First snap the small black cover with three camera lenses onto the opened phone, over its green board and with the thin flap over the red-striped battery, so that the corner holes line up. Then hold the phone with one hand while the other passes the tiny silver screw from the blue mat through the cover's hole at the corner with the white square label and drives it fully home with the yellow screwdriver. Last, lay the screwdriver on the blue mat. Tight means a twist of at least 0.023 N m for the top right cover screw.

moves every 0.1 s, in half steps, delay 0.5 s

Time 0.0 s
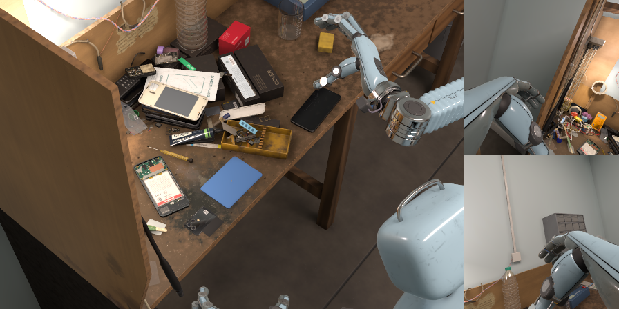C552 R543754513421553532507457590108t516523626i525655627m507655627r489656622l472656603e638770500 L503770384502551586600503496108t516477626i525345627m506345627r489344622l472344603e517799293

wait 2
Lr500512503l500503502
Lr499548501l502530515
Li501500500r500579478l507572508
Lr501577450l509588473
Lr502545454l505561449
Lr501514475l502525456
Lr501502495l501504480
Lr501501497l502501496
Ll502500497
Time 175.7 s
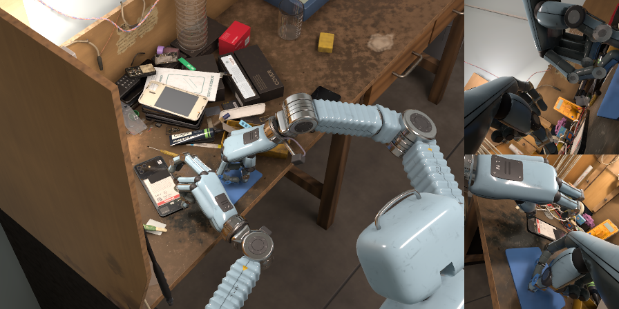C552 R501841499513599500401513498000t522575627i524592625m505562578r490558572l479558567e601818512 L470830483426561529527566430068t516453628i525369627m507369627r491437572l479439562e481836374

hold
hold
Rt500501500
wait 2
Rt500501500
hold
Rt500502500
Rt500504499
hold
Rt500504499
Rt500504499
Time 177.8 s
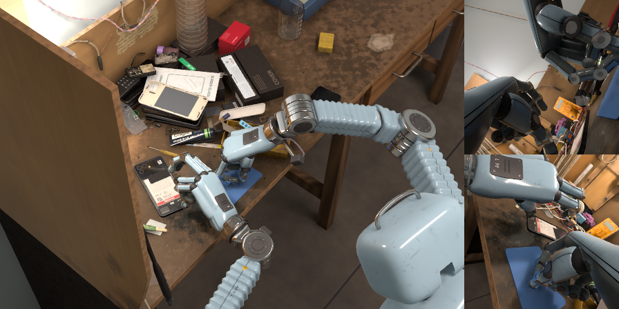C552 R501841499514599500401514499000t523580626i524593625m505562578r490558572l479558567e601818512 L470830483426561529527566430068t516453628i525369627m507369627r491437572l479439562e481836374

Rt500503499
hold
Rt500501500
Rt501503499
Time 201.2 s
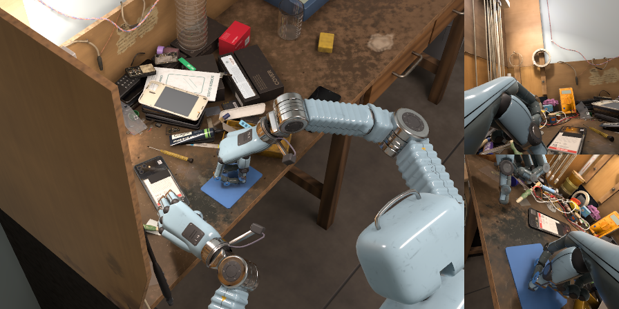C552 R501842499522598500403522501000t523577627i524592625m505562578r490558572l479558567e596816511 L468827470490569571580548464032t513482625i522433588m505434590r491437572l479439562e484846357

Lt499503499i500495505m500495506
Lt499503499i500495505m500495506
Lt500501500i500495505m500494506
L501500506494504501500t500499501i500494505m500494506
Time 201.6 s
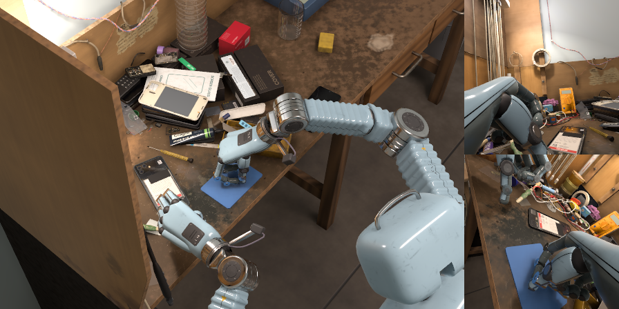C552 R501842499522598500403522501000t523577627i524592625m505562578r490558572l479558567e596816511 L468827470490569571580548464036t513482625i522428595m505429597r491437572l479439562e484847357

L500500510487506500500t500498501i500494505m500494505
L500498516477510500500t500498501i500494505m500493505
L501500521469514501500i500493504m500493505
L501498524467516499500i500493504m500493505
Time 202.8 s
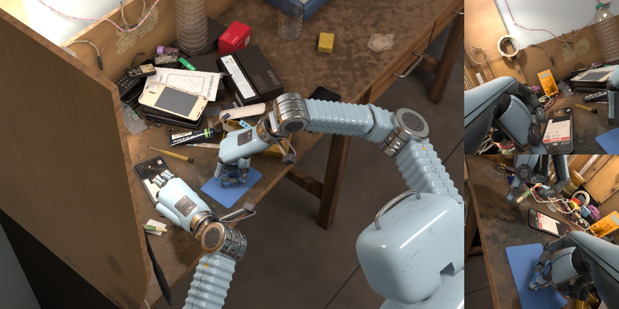C552 R501842499522598500403522501000t523577627i524592625m505562578r490558572l479558567e596816511 L468828477500591540571528435057t513480626i522406612m505406618r491437572l479439562e479830365

L479506542476510501500i500491502m500491503
L465508554483508502500i500491501m500491502
L453512562492504501500i500491501m500490501
L449516564494502501500i500491501m500490501
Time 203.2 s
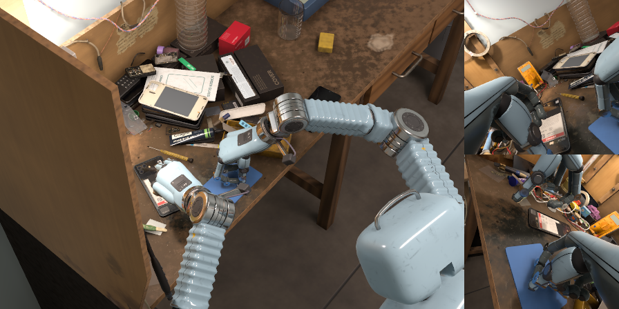C552 R501842499522598500403522501000t523577627i524592625m505562578r490558572l479558567e596816511 L468829482504599515562509422067t513480626i523396616m506395623r491437572l479439562e479821376

L452516559496502502500m500490501
L467518541497500503500i500495502m500490501
L481522521i500496501m500490500
L489518507i500497502m500490500
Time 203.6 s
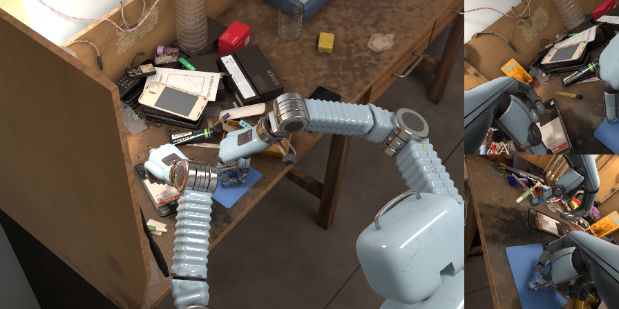C552 R501842499522598500403522501000t523577627i524592625m505562578r490558573l479558567e596816511 L463831492505600498556495417078t513480626i523385618m506384626r491437572l479439562e483815390

L496512502i500497502m500490500
L500506500i500497501m500490499
Li500497502m500490499
Li500497502m500490499
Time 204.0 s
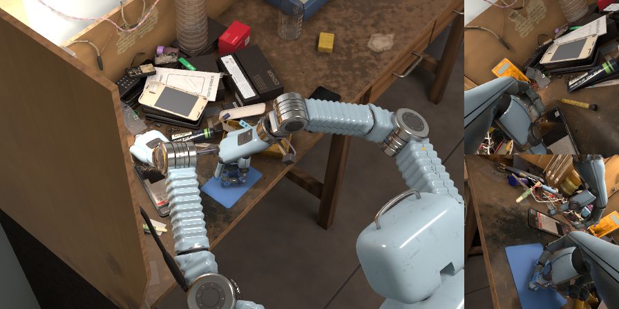C552 R501842499522598500403522501000t523577627i524592625m505562578r490558573l479558567e596816511 L454835503505600493554491417089t513480626i523377620m506371627r491437572l479439562e490812405

Li500497501
Li501497501m500494500
Li501496501m500496500
L501500498m500496500
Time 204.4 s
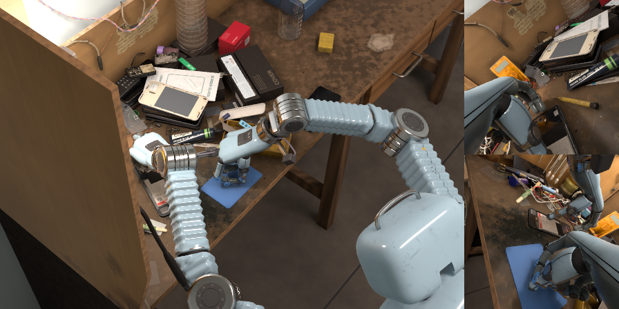C552 R501842499522598500402522501000t523577627i524592625m505562578r490558573l479558567e596816511 L453838503505600494555492417097t513480626i523373622m506359627r491437572l479439562e491813406

Li500497501m500496501
Li500497501
L500500500i500497501
Li500497501
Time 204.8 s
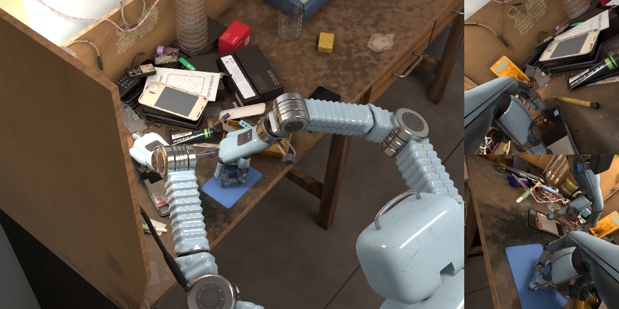C552 R501842499522598500403522501000t523577627i524592625m505562578r490558573l479558567e596816511 L453838503504600494555493417104t513480626i524369624m506349626r491437572l479439562e491814405

Li500497501
L501500498i500497501
Li500497501
Li500497501
Li500496501
Li500496501
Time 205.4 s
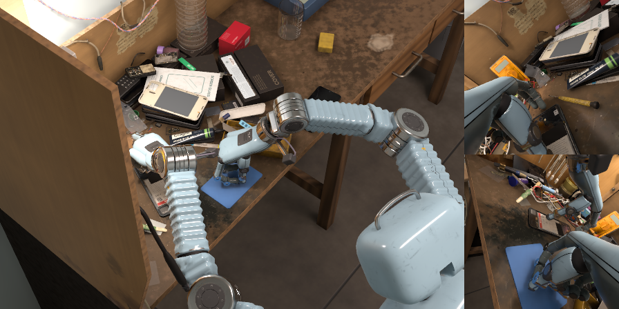C552 R501842499522598500403522501000t523577627i524592625m505562578r490558573l479558567e596816511 L453839503504600494555493417108t513480626i524363626m506345627r491437572l479439562e491814405

Li500496500
Li500496500
Li500496500
L500500500i500496500
Li500496500
L501502498i500496500
L501504498i500496500
L500504500i500496500
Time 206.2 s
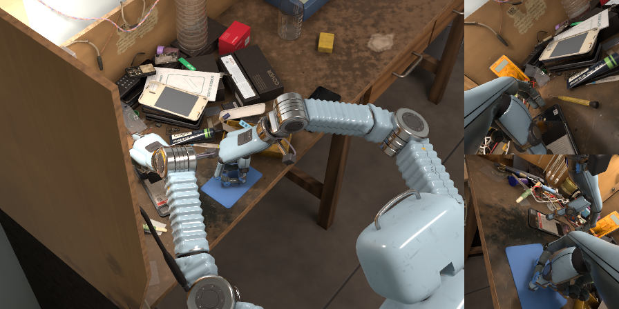C552 R501842499522598500403522501000t523577627i524592625m505562578r490558573l479558567e596816511 L453839503504600494555493417108t513480626i524353628m506345627r491437572l479439562e490814405

L500504500
L501504498
L501502498
L501502498
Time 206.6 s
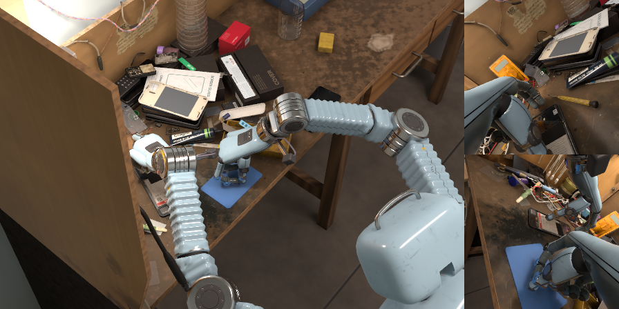C552 R501842499522598500402522501000t523577627i524592625m505562578r490558573l479558567e596816511 L453839503504600494555493417108t513480626i525348628m506345627r491437572l479439562e490814405

L501504498
hold
hold
L500500500
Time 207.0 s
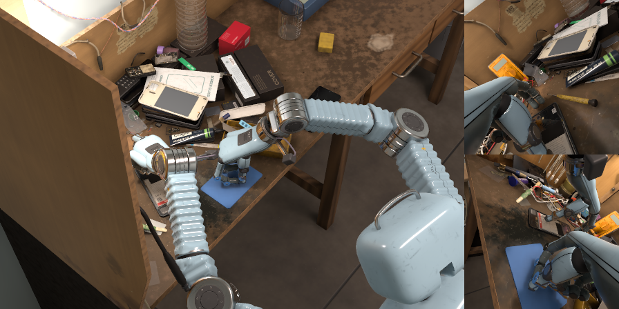C552 R501842499522598500403522501000t523577627i524592625m505562578r490558573l479558567e596816511 L453840503504600494555493417108t513480626i525345628m506345627r491437572l479439562e490815405

hold
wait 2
L503498497
L504498495
L505498494
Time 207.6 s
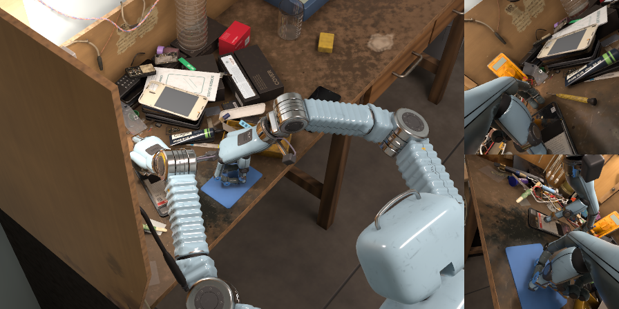C552 R501842499522598500402522501000t523577627i524592625m505562578r490558573l479558567e596816511 L453841503504600494555493417108t513480626i525345628m506345627r491437572l479439562e490816405

L508498493
L508498493
L508498491
L510500488e491498483
L514500483
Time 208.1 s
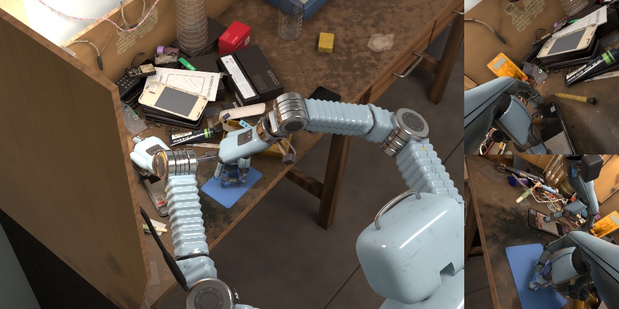C552 R501842499522598500403522501000t523577627i524592625m505562578r490558573l479558567e596816511 L454841503504600494555493417108t513480626i525345628m506345627r491437572l479439562e490816404

L519498479m501501500
L520500475m501502500
L523500475
L523498475
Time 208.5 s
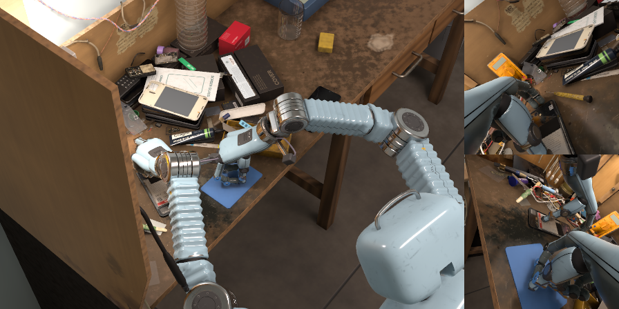C552 R501842499522598500402522501000t523577627i524592625m505562578r490558573l479558567e596816511 L455841501504600494555493417108t513480626i525345628m506344627r491437572l479439562e489817402

L523498475
L523498475
L523500472m499500501
L524500473
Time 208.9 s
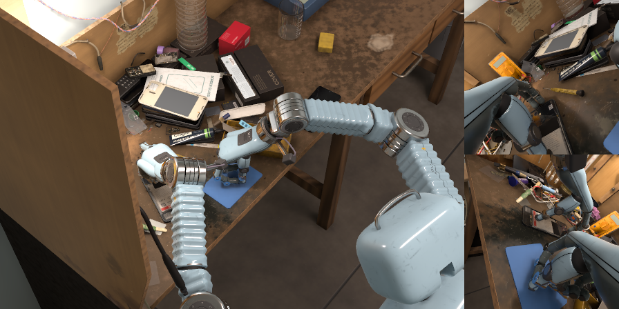C552 R501842499522598500403522501000t523577627i524592625m505562578r490558573l479558567e596816511 L459841497504600495555493417108t513480626i525345628m507345627r491437572l479439562e486817397

L523498475m498499501
L523500475
L520500475
L520500478m501502500
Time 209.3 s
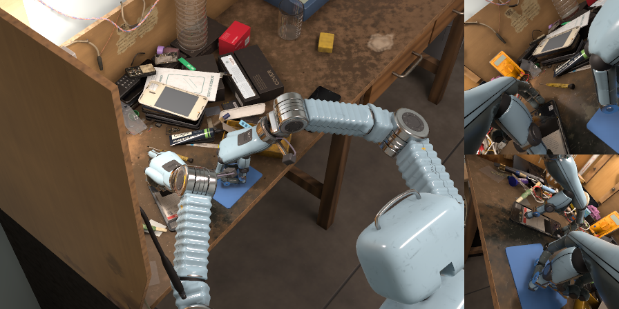C552 R501842499522598500402522501000t523577627i524592625m505562578r490558573l479558567e596816511 L464841491504600495555493417108t513480626i525345628m507345627r491437572l479439562e483819391

L517500483m502503499
L511500486m503503499
L508498491m503502499
L505498494
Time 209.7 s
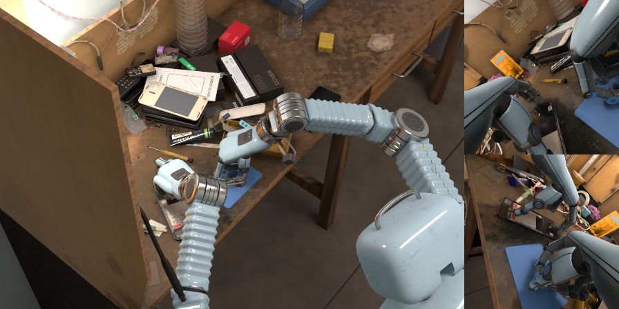C552 R501842499522598500402522501000t523577627i524592625m505562578r490558573l479558567e596816511 L469841486504600495555494417108t513480626i525345628m505343628r491437572l479439562e482820386

Lm500500501
Lm498498502
Lm495499502
L503500500m495499502
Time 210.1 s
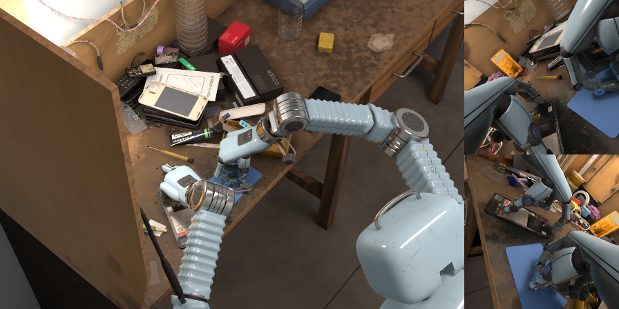C552 R501842499522598500403522501000t523577627i524592625m505562578r490558573l479558567e596816511 L472841482504600495555493417108t513480626i525345628m507346627r491437572l479439562e481821383

Lm495500501
Lm498501500
L498498499m501502499
L497496500m505501499
